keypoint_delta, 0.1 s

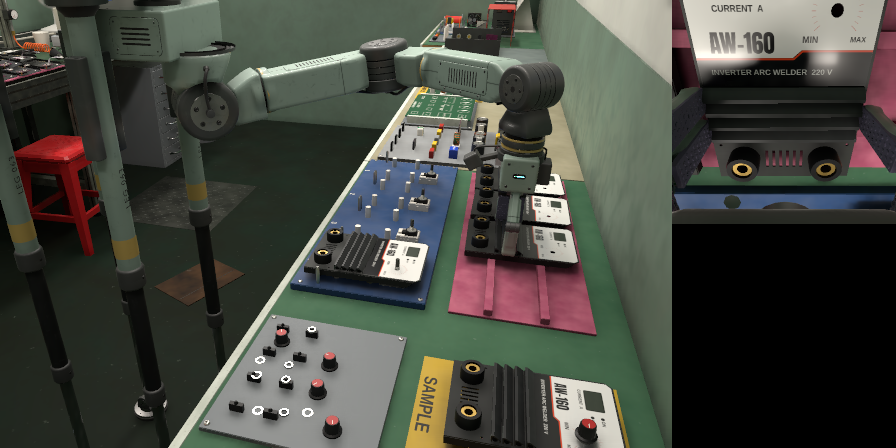R 286 434 819, 0 100 0, -27 0 -96, 111. Base. Camera 1264, 0 45 89, 100 0 0

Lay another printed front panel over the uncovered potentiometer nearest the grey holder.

R500479501496500488502500510 B500500500
